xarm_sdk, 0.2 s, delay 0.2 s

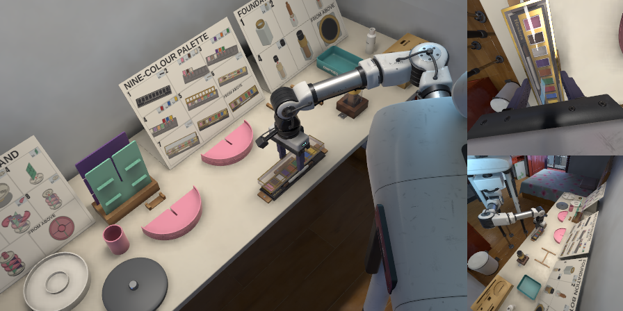R 532 338 829, -3 -5 -100, 70 71 -6, 59. Base. Camera -368 348 1909, 65 11 -75, 4 -99 -11
arm.set_servo_cartesian([531.8, 338.0, 828.8, -176.7, 1.1, 135.5])
arm.set_gripper_position(457)
base.move(0.0, 0.0, 0.0)

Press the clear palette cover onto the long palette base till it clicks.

arm.set_servo_cartesian([524.4, 337.6, 820.4, -176.6, 0.9, 135.5])
arm.set_gripper_position(381)
base.move(0.0, 0.2, 0.0)
